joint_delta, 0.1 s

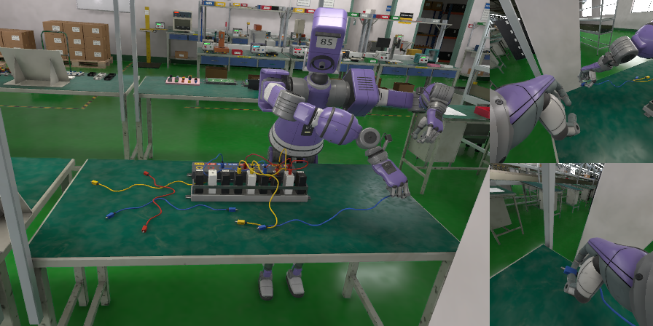R joints 123 5 -107 76 72 -40 76, 589 167 133, -10 36 -93, 96 27 0, 1, tips 18 35 105, 19 57 107, 7 46 63, -10 43 55. L joints -20 80 67 123 105 -66 26, 406 301 264, -5 -45 -89, -99 13 -1, 9, tips 17 -30 106, 18 -64 108, 7 -44 74, -10 -40 66. Torso joints 415. Base. Camera 1591 -509 692, -90 13 -40, 11 99 7

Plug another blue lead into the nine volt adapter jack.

R499487503490500495503499t502512494i503488492m500500500r500500500 L500499500499500500499501t500500500i500499501m500500500r500500499 B500500500
